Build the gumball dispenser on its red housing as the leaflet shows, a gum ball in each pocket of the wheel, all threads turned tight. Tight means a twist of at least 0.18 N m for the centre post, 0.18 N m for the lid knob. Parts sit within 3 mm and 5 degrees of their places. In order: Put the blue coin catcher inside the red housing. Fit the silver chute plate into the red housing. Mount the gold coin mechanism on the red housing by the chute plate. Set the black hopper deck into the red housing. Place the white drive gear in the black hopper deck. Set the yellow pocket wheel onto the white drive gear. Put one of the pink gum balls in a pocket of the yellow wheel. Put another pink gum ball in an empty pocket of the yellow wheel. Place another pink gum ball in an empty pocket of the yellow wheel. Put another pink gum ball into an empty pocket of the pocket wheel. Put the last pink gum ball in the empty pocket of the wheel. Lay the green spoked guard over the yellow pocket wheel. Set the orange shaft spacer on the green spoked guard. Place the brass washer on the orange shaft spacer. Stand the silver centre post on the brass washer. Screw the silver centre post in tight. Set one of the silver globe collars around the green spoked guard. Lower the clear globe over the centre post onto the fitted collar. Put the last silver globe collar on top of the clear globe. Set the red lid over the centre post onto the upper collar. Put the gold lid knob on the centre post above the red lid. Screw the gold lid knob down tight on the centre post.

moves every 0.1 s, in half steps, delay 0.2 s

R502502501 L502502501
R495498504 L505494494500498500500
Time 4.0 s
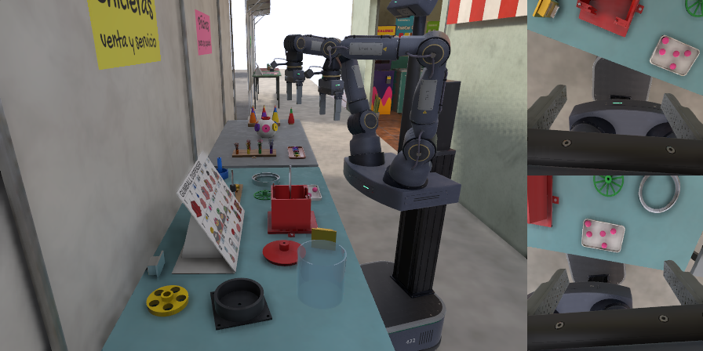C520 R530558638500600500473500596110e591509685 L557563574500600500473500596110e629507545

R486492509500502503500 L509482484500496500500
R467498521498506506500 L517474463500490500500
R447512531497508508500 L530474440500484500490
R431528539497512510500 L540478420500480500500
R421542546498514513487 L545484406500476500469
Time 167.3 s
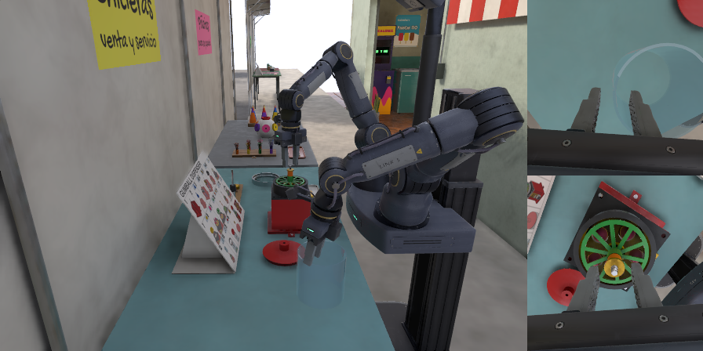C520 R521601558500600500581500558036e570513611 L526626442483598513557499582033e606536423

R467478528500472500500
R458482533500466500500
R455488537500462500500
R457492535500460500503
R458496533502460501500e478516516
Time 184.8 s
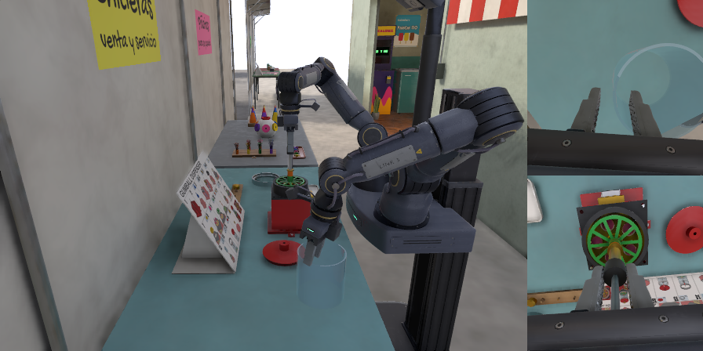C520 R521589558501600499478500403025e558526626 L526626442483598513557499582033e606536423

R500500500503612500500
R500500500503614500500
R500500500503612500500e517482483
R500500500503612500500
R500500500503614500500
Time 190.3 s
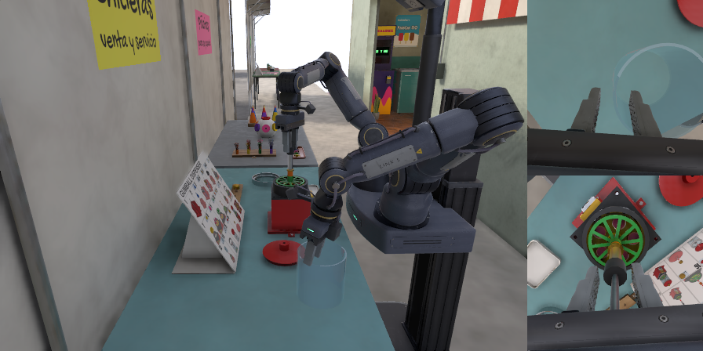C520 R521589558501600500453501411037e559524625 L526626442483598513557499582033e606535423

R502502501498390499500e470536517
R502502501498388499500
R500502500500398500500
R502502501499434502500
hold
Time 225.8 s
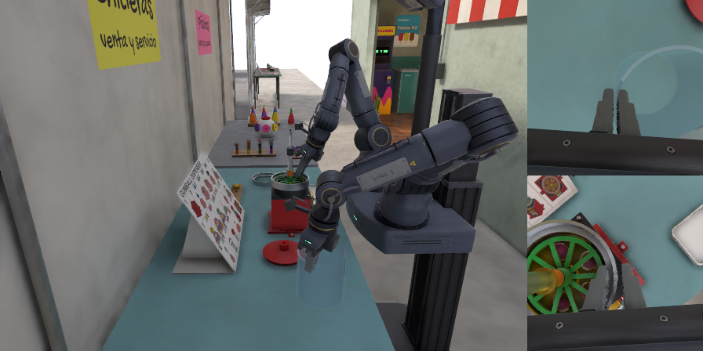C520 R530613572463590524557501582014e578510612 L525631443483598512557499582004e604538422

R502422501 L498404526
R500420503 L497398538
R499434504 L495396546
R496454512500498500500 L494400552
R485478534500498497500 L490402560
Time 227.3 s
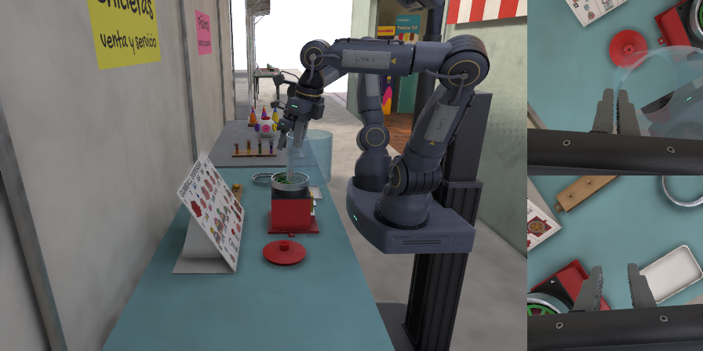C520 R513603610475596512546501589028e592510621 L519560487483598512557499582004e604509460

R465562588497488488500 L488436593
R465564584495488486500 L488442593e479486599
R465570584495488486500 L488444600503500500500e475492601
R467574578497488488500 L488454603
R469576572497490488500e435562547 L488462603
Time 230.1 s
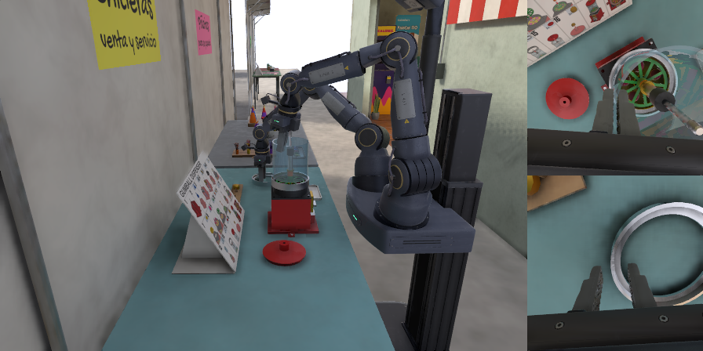C520 R494653654500600500526500597028e552544642 L511586546483598513557499582004e592507511

hold
hold
L501502498
L500504497
L501508498e500502507
L501508498
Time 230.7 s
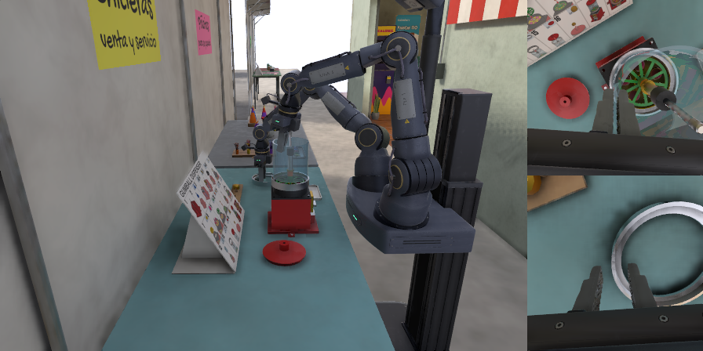C520 R494653654500600500526500597028e552543642 L511586546483598513557499582004e591507511

L503508500
L501506498
hold
hold
hold
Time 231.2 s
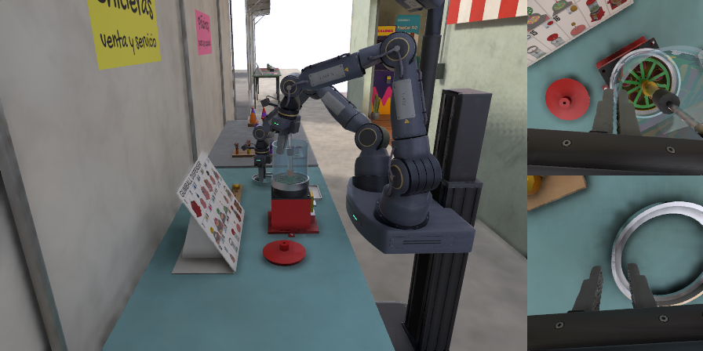C520 R494653654500600500526500597028e552543642 L511588546483598513557499582004e591508512

R500510497 L504504498
R501520496 L506508499
R501522496 L506508499
R502518497 L503506500
R503510500 L501504498
hold
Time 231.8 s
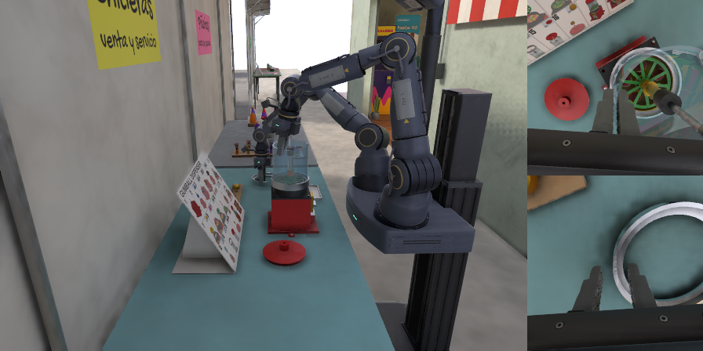C520 R494656653500600500526500597028e551546642 L512589546483598513557499582004e591508512

hold
R501500498500500500471 L503502500500500500511
hold
hold
hold
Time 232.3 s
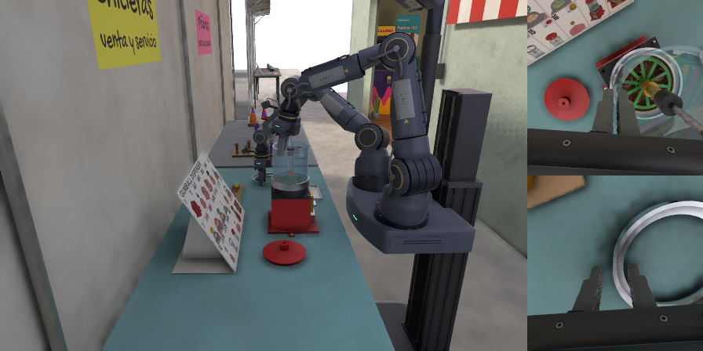C520 R494657653500600500526500597024e551546642 L511590546483598513557499582004e591508513

hold
hold
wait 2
R501484498 L501484498
R501464498 L502466497
R503436492 L504452495
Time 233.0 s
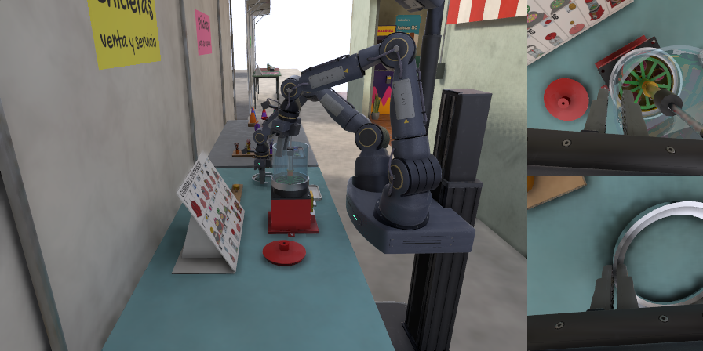C520 R494657653500600500526500597004e551545642 L512589546483598513557499582015e591508512

R505418484 L503454492
R506402472 L502468474
R507398463 L501490451500500497503
R512400454 L504520428496500495500e499494474
R512402447 L503542418496500495517e496496475
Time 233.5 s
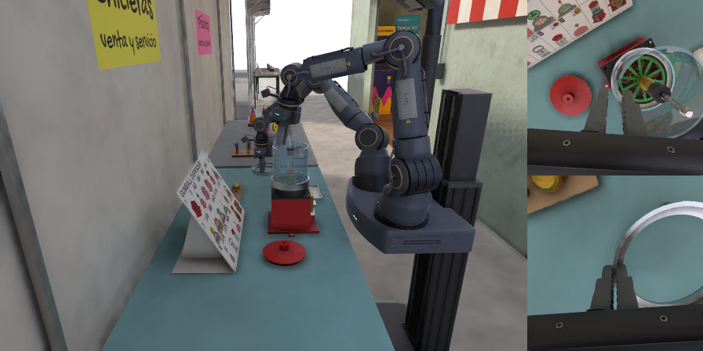C520 R495637649500600500526500597004e559532637 L512579542483598513557499582015e593506506

R514406441 L504562414496500495500e488498476
R515412436 L503572418495500494518
R514412431 L503582422493500492500
R516414427 L504590431495500494510
R518422426 L504594441495500494500
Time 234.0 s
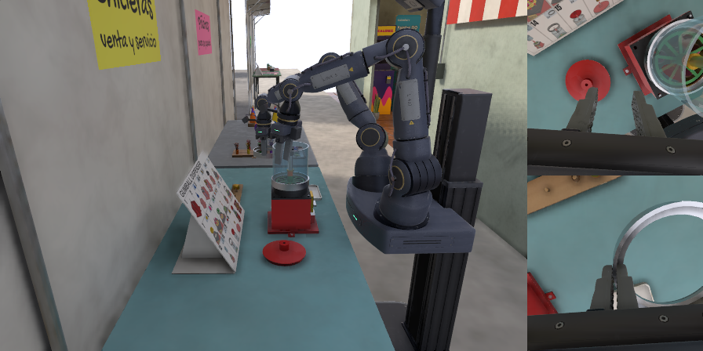C520 R498612634500600500526500597004e570520628 L512593521489599509557499582049e588506502

R518422421 L505598446495500494500
R516424417 L503602455495500494500e438522524
R518428419 L503604462495500494500
R517430416 L503606472494500495500
R518432411 L504606478494500495500
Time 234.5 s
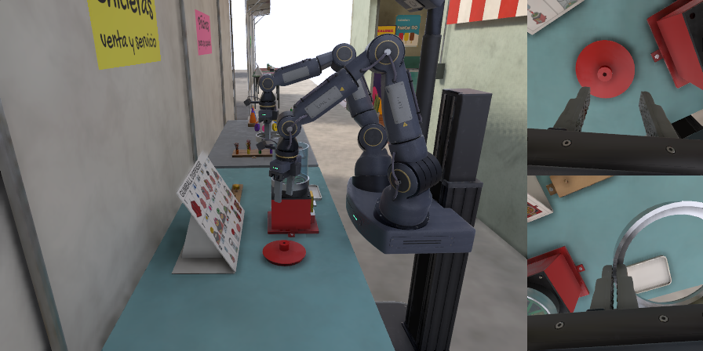C520 R502591614500600500526500597004e578514622 L513618507496600505557499582056e573511506

R518436411 L502596487495500496500
R519440410501500498500 L502584491498500496500
R521442408 L502562497
R522446407e486500485 L501542498
R521450404 L503520500
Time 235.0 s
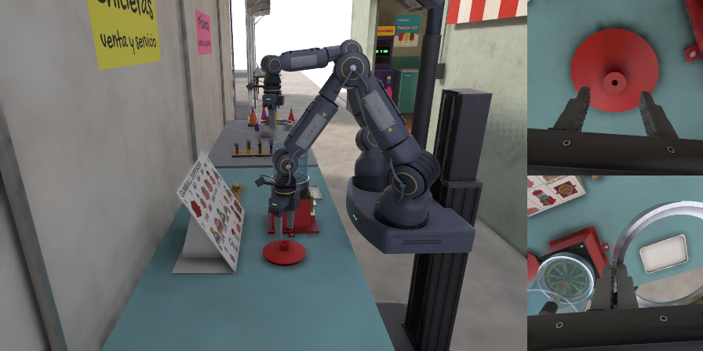C520 R507573591501600501526499597004e579511617 L513644503501600501557499582056e555521509

R521456404
R522462397
R523470395
R524484393
R523502398 L501502498
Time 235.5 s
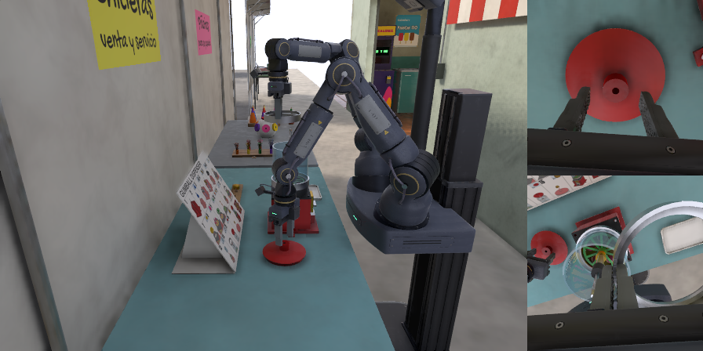C520 R512561565501600501526499597004e573511610 L513647503500600501557499582056e554523509

R520530413
R515554436502500501500
R511572466
R505574486500500500500
R502560497
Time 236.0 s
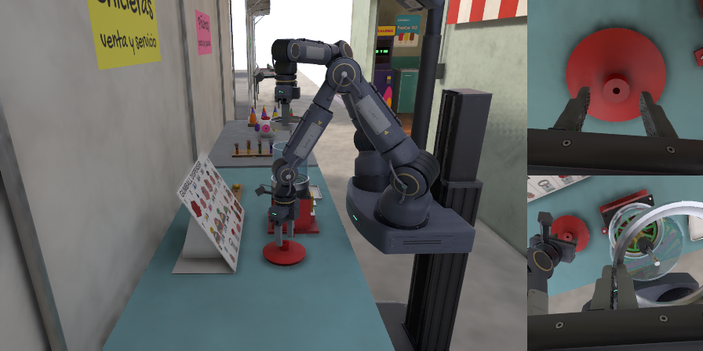C520 R517567543500600502526498597004e566512601 L513647502500600501557499582056e553523509

R502540501
R502520501
hold
R503500500
hold
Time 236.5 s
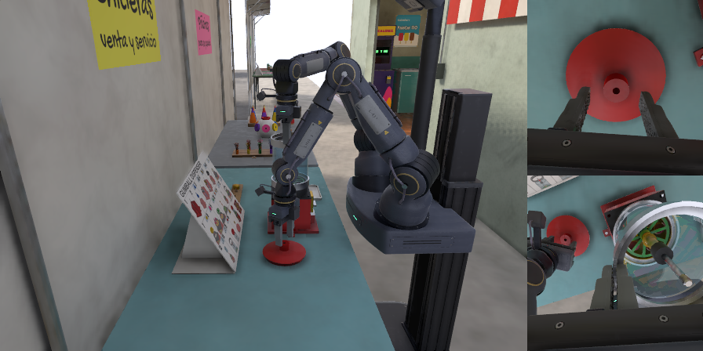C520 R517579542500600501526499597004e565513602 L513647503500600501557499582056e553523509

hold
hold
L502502501
L500502503
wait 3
R502504501
R502508501
R502510501
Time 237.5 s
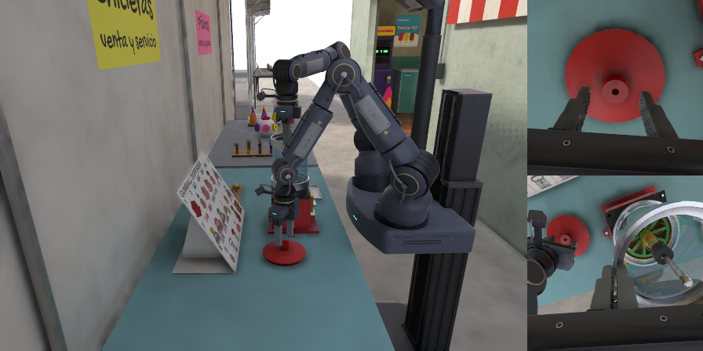C520 R517579542500600501526499597004e565513602 L513647503500600501557499582056e553523509

R503510500
R503508500
R502508501
R502508501
R503508500
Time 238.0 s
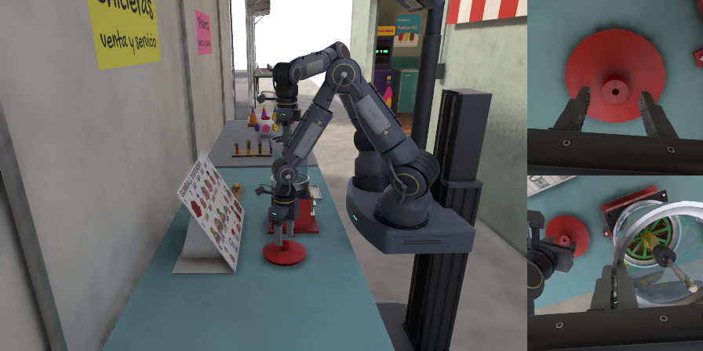C520 R517581542500600501526499597004e565513602 L513647503500600501557499582056e553523509

hold
hold
hold
R502504501e494504505 L502518501
R503508502 L500534503
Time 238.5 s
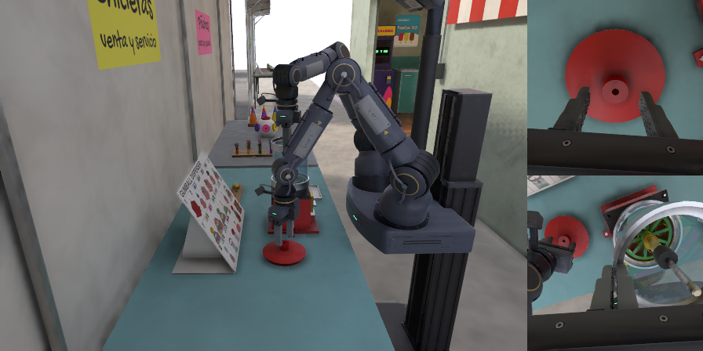C520 R517582542500600501526499597004e565513601 L513647503500600501557499582056e553523509

L499536502
R502502501 L502528501e483518510
L502518501e491510508
hold
hold
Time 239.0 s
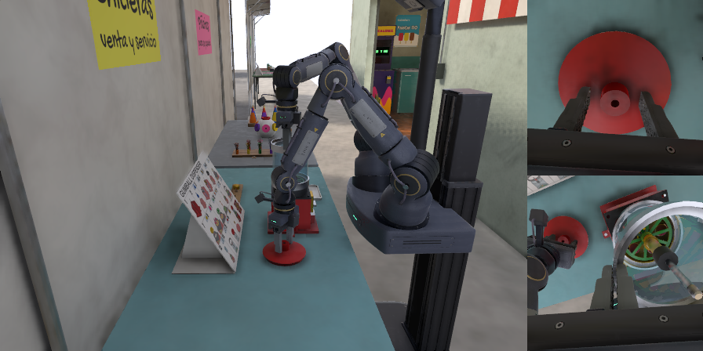C520 R517583542501600501526499597004e564514602 L513655503500600501557499582056e548527511

R503502500500500500511 L501500498500500500460
L501500498500500500460
L501500498500500500460
L502502501500500500460
L502502501500500500464
hold
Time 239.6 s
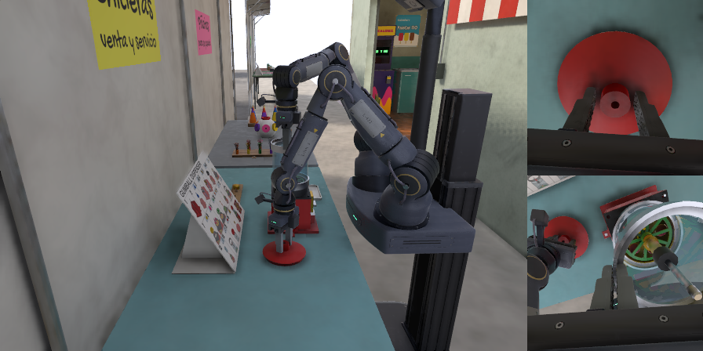C520 R517583542501600501526499597014e564514602 L513654503500600501557499582031e548527510

hold
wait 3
R503484500 L502484501
R500464503 L500462500
R495450514500494500500 L501434498
R486452529500488500500 L503414500
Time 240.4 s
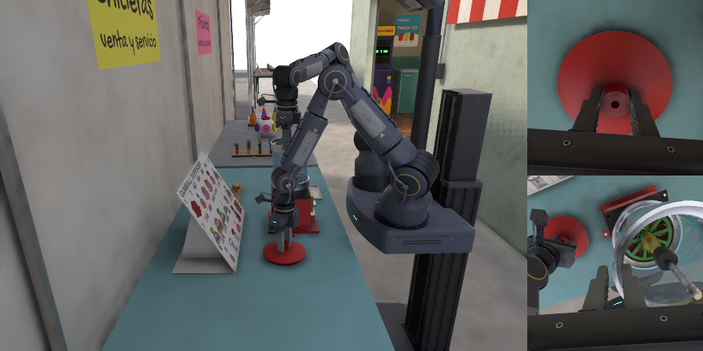C520 R517581542501600501526499597015e565513602 L512652503500600501557499582031e551525510

R471468556500480500500 L503398502
R459486582500476500500 L501388506
R450506598500472500500 L501386508e579458491
R449520599500468500507 L503386510
R449530599502466501500 L504386515
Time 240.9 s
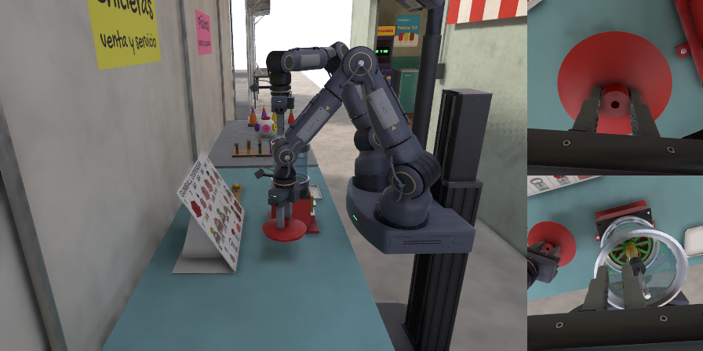C520 R509572556501600501511499599015e567514609 L513627504500600501557499582031e570513507

R451534593500466503516 L504390518
R451540593499464502500 L505390524e555482483
R451546593500462500511 L506390529e547486487
R453548590502460501500 L505394536e539490491
R453552590502460501507 L506394542
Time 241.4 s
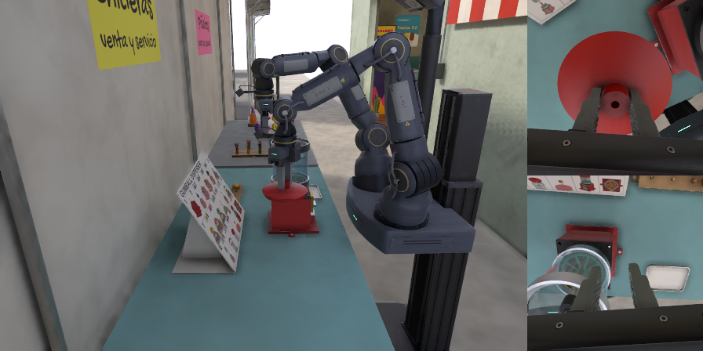C520 R496580581500600500479500598037e564518617 L514597509500600501557499582031e586506503

R457554585500460500500 L509400552
R457558585500460500500 L509404559
R458560581500462500500 L510412567
R458562581502462501500 L513420577e505506534
R459566579500460503500 L516430589e499508544
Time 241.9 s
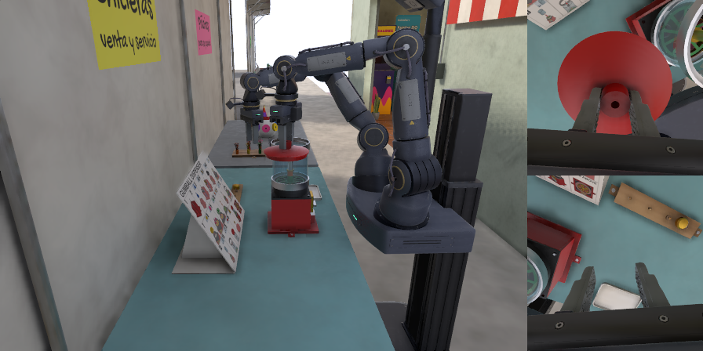C520 R483595604500600500446500584045e557526625 L515570522500600501557499582031e591506503

R461570576499460502503e467554535 L517444595e494512548
R461576573500462500500e462560534 L518464600e491516553
R462582571500462500500 L518482603e491518556
R467582565502464501500 L516508586e493516547
R469588559502466501500 L511528563e498514533
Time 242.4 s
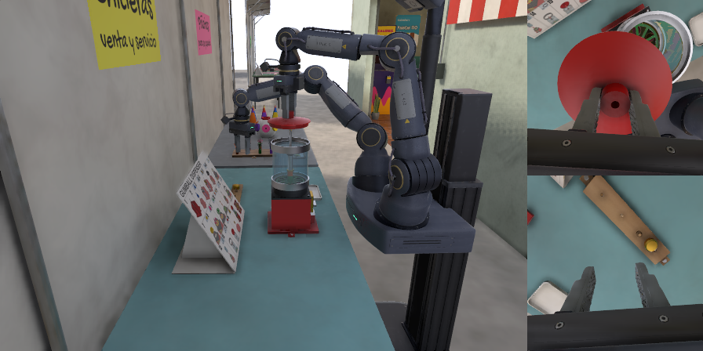C520 R472613625500600500420501560048e547541633 L519555547500600500557499582031e590509517

R474596553502468501500 L507536535e502508521
R478598543500470500500 L503532512e504502508
R485594531502474501500 L503520500e503500500
R490584517502480501500 Le501500498
R497566508502488501500
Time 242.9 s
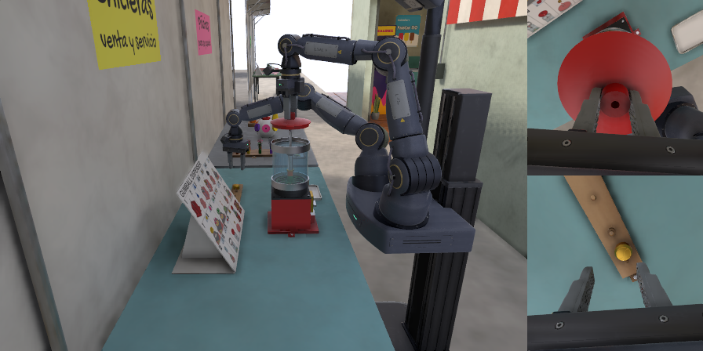C520 R465638639501600499406501534048e539559638 L521561558500600501557499582031e590511522

R500544500500494500500
R501522498
hold
hold
R503498500
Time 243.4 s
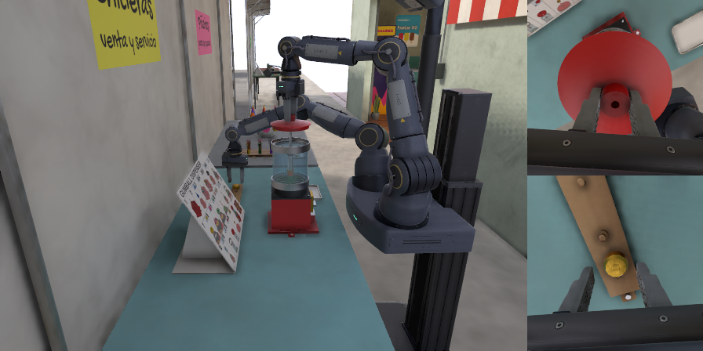C520 R464651641501600500403501526048e537565638 L521562558500600501557499582031e590511522

hold
hold
L502500497
R501500498 L504500495
hold
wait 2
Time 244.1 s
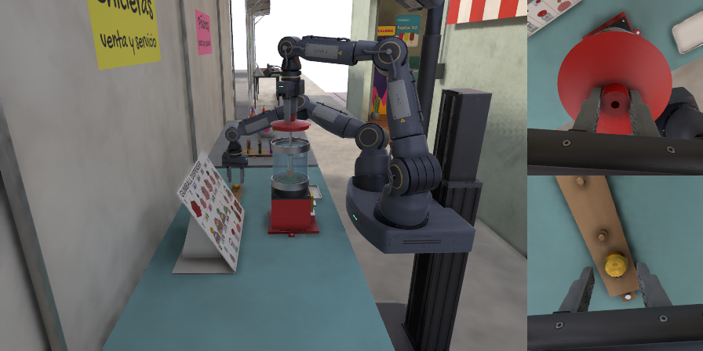C520 R464650641501600500403501526048e537565638 L521562558500600501557499582031e590511522

L501504498
L501508498
L503510500
L504510498
hold
hold
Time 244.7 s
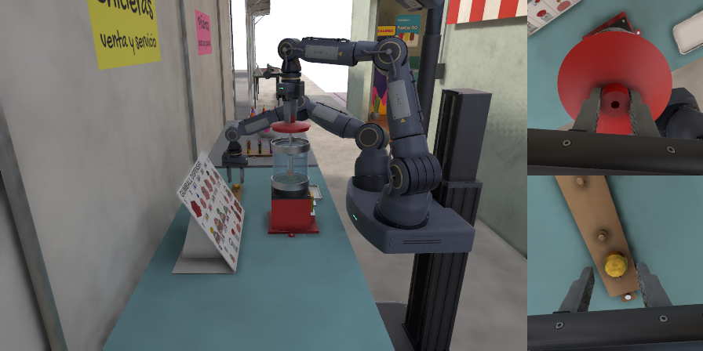C520 R464650641501600500403501526048e537565638 L521564558500600501557499582031e590511522

hold
R501516498 L501516498
R501532498 L501534498
R500536500 L503544500
R500530500 L504542498
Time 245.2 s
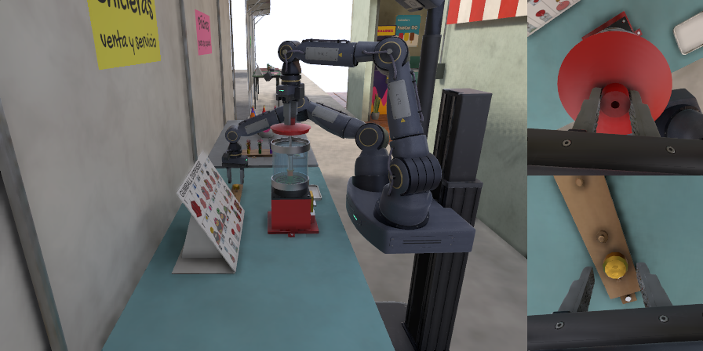C520 R464654641501600500403501526048e536567638 L521567558500600501557499582031e590511522

R503516500 L504530498
L502518497
L501514498
L501512498
hold
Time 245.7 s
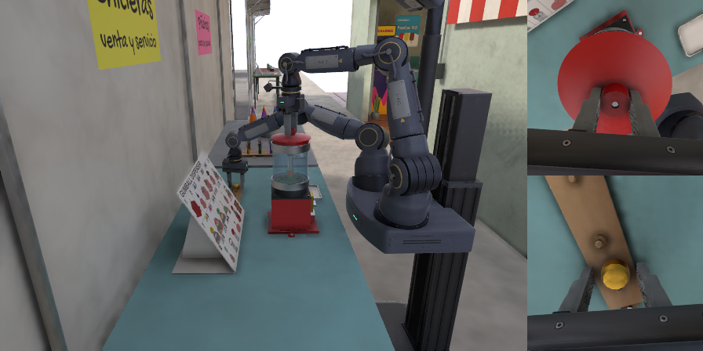C520 R464657641501600500403501526048e536569638 L521575558500600501557499582031e591511522

hold
R501500498500500503460
R501500498500500503460
R501500498500500500460
hold
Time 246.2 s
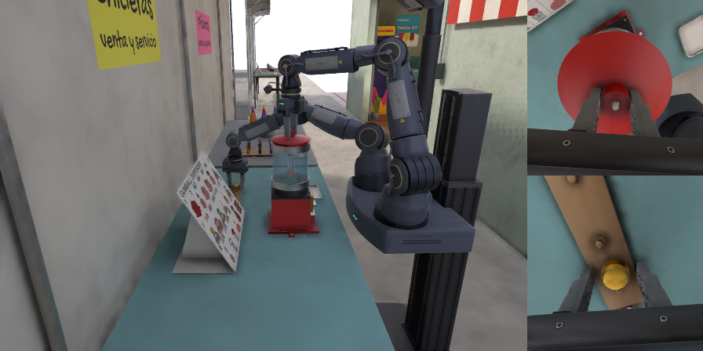C520 R464657641499600500403499526048e536568639 L521575558500600501557499582031e591511523

hold
R501500498500500500464
hold
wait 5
L502504497
L501508498
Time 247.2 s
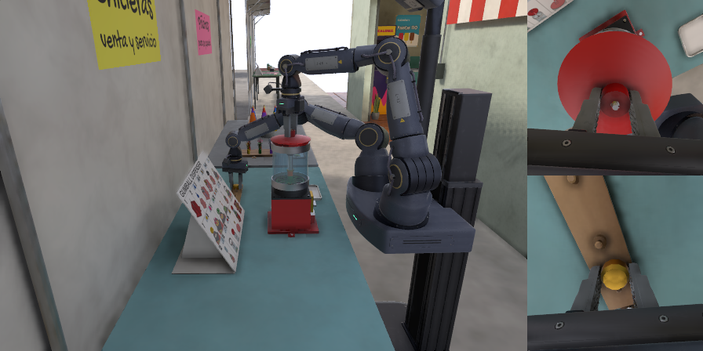C520 R464657641500600500403500526031e536569639 L521575558500600501557499582031e591511523

L503508500
L503508500502500501511
Le504502505
hold
hold
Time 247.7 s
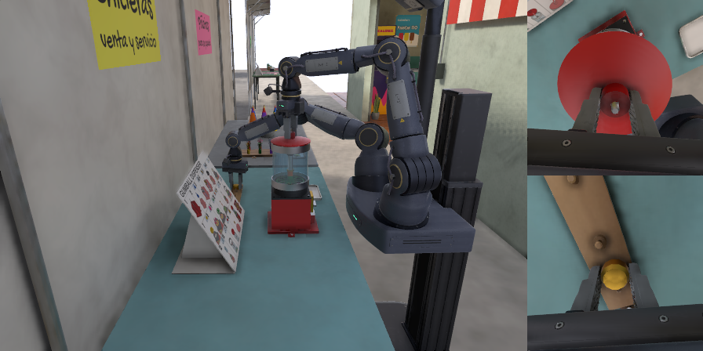C520 R464657641500600500403500526031e536569639 L521577558500600501557499582031e591511523

hold
hold
R503498500 L504498498
R503486500 L502484497
R501468498 L502468497
R502448494500496500500 L505456494
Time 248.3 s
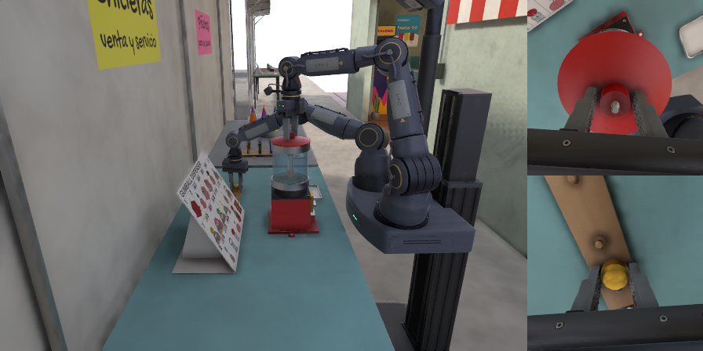C520 R464657641500600500403500526031e536568639 L521576558500600501557499582042e591511523

R506430492500490500500 L510454487
R513414482500486500500 L521464465
R523404469500482500500 L536478442
R529400457500480500500 L550492420e547476433
R537402450500478500500 L555506409498500499500
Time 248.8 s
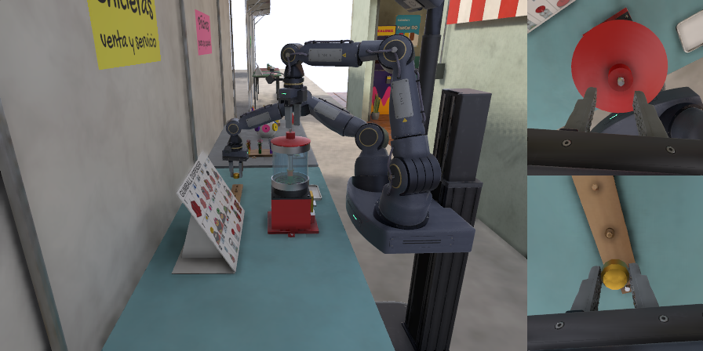C520 R466638638500600500401500517031e541556638 L525566552500600501557499582042e595508515

R539410444500476500500e541438495 L556516404
R541414441500476500500 L556524404
R544418438498476499500 L555530409
R545420436498474499500 L554538410
R541432441500476500500 L547540423
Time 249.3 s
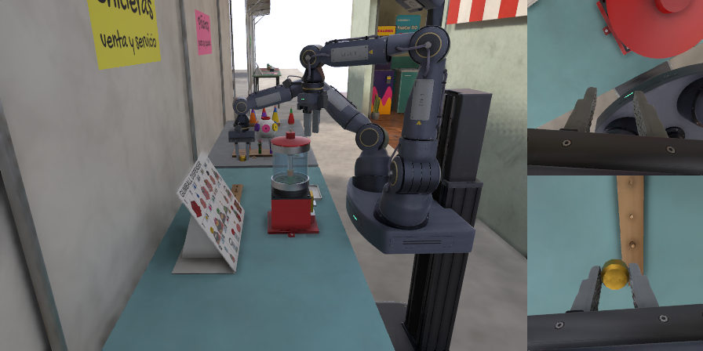C520 R476613623500600500400500495031e551538636 L539570527500600501557499582042e607504489

R538442446500478500500 L542542434
R539446447498478499500 L533544445
R542442439498476499500 L527552453e458546385
R550434430500474500500 L524554461e479534427
R552434426500474500500 L517544477
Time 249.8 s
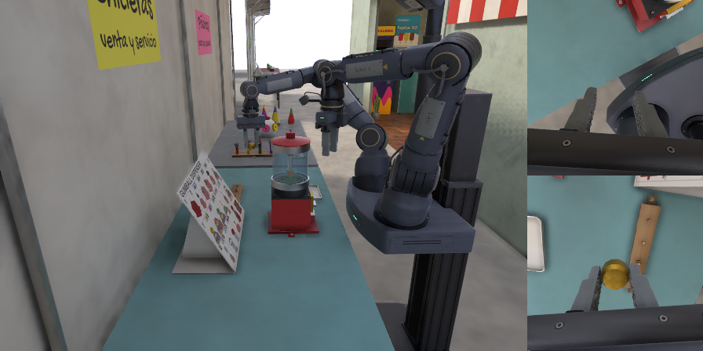C520 R486597608500600499404500473031e560528632 L549582510500600501557499582042e600513452

R553434425500472500500 L508530489
R554436423501472498500 L502516497
R556440422501474498500
R557442420498474499500 L502502501
R556446422498476499500
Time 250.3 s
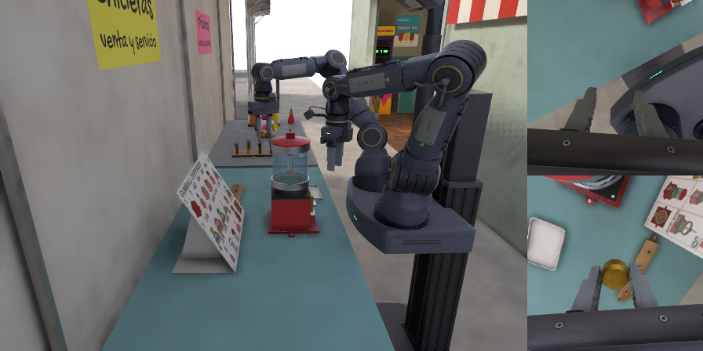C520 R500579587500600501413500451031e568520626 L550588507500600501557499582042e600514448

R558446418498476499500e507488483
R558450418500478500500e501492481
R556460422500482500500
R551472428500484500500
R539488444498488499500
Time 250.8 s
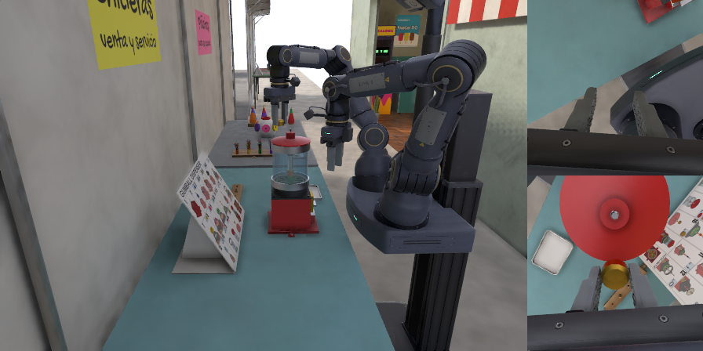C520 R515566566500600500425500434031e570516621 L551588507500600501557499582042e600515448

R526504465498494499500
R513518482500496500500
R506522495500498500500
R501516498
hold
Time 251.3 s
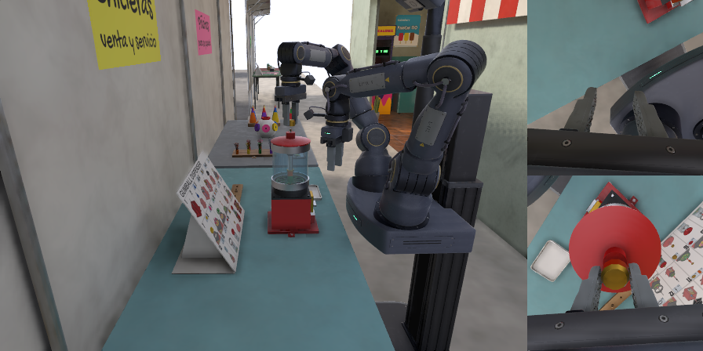C520 R521567558500600500430500429031e569516619 L551588507500600501557499582042e600515448

hold
R502500501
hold
hold
L500502503
R500502503
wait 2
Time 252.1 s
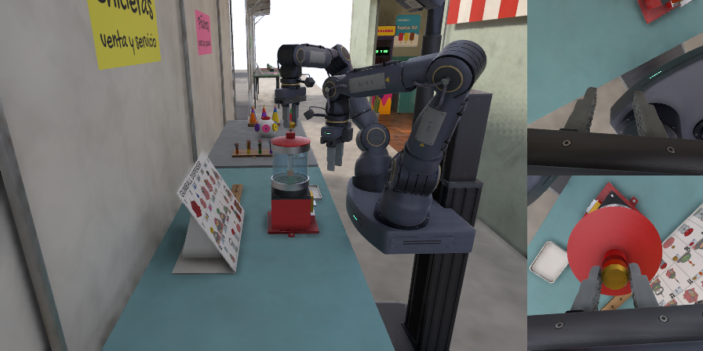C520 R521568558500600500429500429031e569516619 L550588507500600501557499582042e600514449

R503500500
hold
R503504500
R501508498
R500510500
R502510501
R502508501
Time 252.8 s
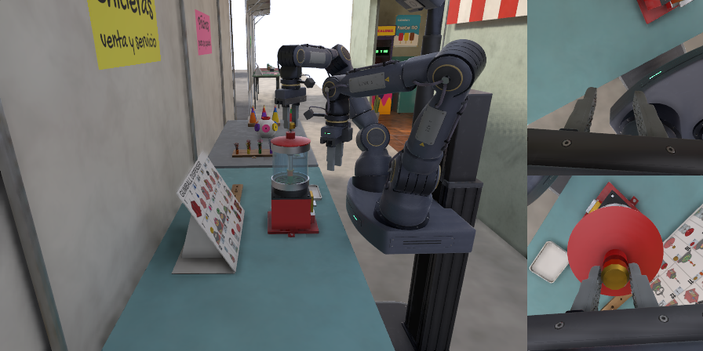C520 R521569558500600500429500429031e569516619 L550588507500600501557499582042e600514449

hold
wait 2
R502502501
R502504501
R502506501
R501506498500508500500
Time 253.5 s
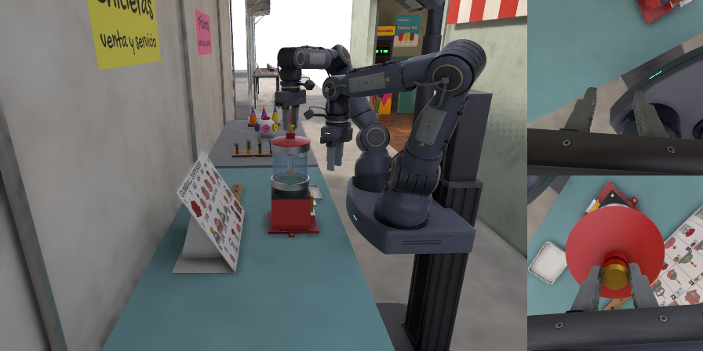C520 R521570558500600500429500429031e569516619 L550588507500600501557499582042e600514449

R501504498500544500500
R500504500500584500500
R502504501500604500500
R502502501500608500500
R502502501500610500500
